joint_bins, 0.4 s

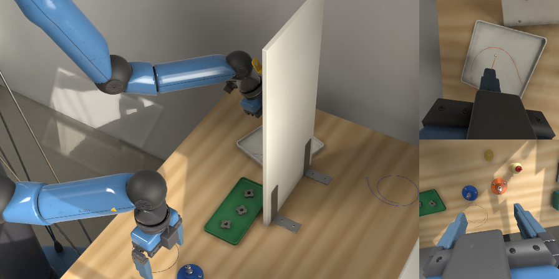R joints -29 27 79 0 -107 29, 530 32 201, 0 0 -100, 0 -100 0, 94. L joints 47 16 73 7 -65 -58, 463 597 87, 35 22 -91, -11 -96 -27, 0. Torso joints 790. Base. Camera 1083 -444 1298, -44 53 -72, 81 58 -7

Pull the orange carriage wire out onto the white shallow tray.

128 128 128 128 128 128 255 97 146 77 92 130 153 0 128 128 128 128
